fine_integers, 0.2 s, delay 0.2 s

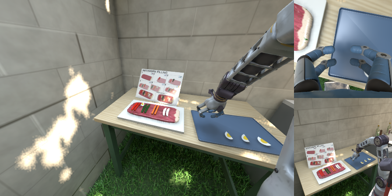R 805 -196 95, 36 -2 -93, -7 -100 -1, 34, tips 18 -26 131, 18 25 130, -18 25 131, -18 -25 131. Base. Camera 333 186 460, 89 -4 -46, -4 -100 0
80518,-19643,9498,30842,-1029,5687,3417,1842,-2550,13069,1842,2467,13049,-1842,2465,13068,-1842,-2501,13096,0,0,0

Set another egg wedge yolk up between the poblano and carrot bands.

75392,-27606,8637,30971,-261,5508,3428,1842,-2565,13071,1842,2493,13060,-1842,2476,13085,-1842,-2460,13114,4,3,-4
